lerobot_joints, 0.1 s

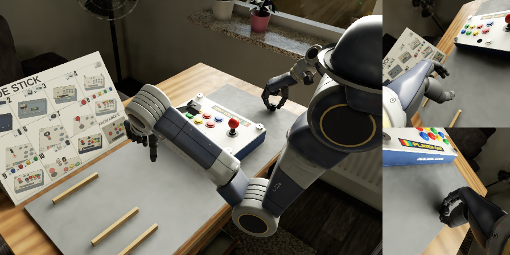R joints 41 11 -8 87 33 -81 -62, 419 -329 30, 0 0 -100, 88 48 0, 19, tips 15 29 124, 24 63 126, 7 63 126, -10 40 66, -22 39 59. L joints 14 21 7 102 25 -98 -41, 451 250 161, 0 0 -100, -87 49 0, 45, tips 15 -16 124, 24 -77 125, 6 -77 125, -10 -40 65, -22 -39 59. Torso joints 684. Base. Camera -35 630 715, 53 -58 -62, -73 -68 2
{"right_j1.pos": 41.5, "right_j2.pos": 10.8, "right_j3.pos": -8.2, "right_j4.pos": 87.0, "right_j5.pos": 33.4, "right_j6.pos": -81.2, "right_j7.pos": -62.3, "right_grip.pos": 20, "right_thumb_x.pos": 15.0, "right_thumb_y.pos": 28.6, "right_thumb_z.pos": 124.2, "right_index_x.pos": 24.0, "right_index_y.pos": 63.2, "right_index_z.pos": 125.6, "right_middle_x.pos": 6.6, "right_middle_y.pos": 62.9, "right_middle_z.pos": 125.5, "right_ring_x.pos": -9.9, "right_ring_y.pos": 40.0, "right_ring_z.pos": 65.9, "right_little_x.pos": -21.6, "right_little_y.pos": 38.5, "right_little_z.pos": 59.5, "left_j1.pos": 14.1, "left_j2.pos": 20.6, "left_j3.pos": 6.7, "left_j4.pos": 102.3, "left_j5.pos": 25.1, "left_j6.pos": -98.0, "left_j7.pos": -40.9, "left_grip.pos": 47, "left_thumb_x.pos": 15.3, "left_thumb_y.pos": -16.4, "left_thumb_z.pos": 124.4, "left_index_x.pos": 23.9, "left_index_y.pos": -76.6, "left_index_z.pos": 125.3, "left_middle_x.pos": 6.2, "left_middle_y.pos": -76.6, "left_middle_z.pos": 125.1, "left_ring_x.pos": -10.2, "left_ring_y.pos": -40.3, "left_ring_z.pos": 65.5, "left_little_x.pos": -21.6, "left_little_y.pos": -38.9, "left_little_z.pos": 59.3, "t1.pos": 684.5, "forward.pos": 0.0, "left.pos": 0.0, "turn_left.pos": 0.0}

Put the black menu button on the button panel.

{"right_j1.pos": 41.5, "right_j2.pos": 10.7, "right_j3.pos": -8.2, "right_j4.pos": 87.0, "right_j5.pos": 33.4, "right_j6.pos": -81.1, "right_j7.pos": -62.3, "right_grip.pos": 2, "right_thumb_x.pos": 16.0, "right_thumb_y.pos": 38.6, "right_thumb_z.pos": 122.2, "right_index_x.pos": 23.0, "right_index_y.pos": 58.2, "right_index_z.pos": 124.6, "right_middle_x.pos": 5.6, "right_middle_y.pos": 56.9, "right_middle_z.pos": 123.5, "right_ring_x.pos": -9.9, "right_ring_y.pos": 40.0, "right_ring_z.pos": 62.9, "right_little_x.pos": -20.6, "right_little_y.pos": 39.5, "right_little_z.pos": 57.5, "left_j1.pos": 14.1, "left_j2.pos": 20.6, "left_j3.pos": 6.7, "left_j4.pos": 102.3, "left_j5.pos": 25.1, "left_j6.pos": -98.0, "left_j7.pos": -40.9, "left_grip.pos": 47, "left_thumb_x.pos": 15.3, "left_thumb_y.pos": -16.5, "left_thumb_z.pos": 124.4, "left_index_x.pos": 23.7, "left_index_y.pos": -77.0, "left_index_z.pos": 125.2, "left_middle_x.pos": 6.2, "left_middle_y.pos": -76.7, "left_middle_z.pos": 125.0, "left_ring_x.pos": -10.0, "left_ring_y.pos": -40.3, "left_ring_z.pos": 65.4, "left_little_x.pos": -21.3, "left_little_y.pos": -38.9, "left_little_z.pos": 59.1, "t1.pos": 684.5, "forward.pos": -0.1, "left.pos": -0.1, "turn_left.pos": 0.0}
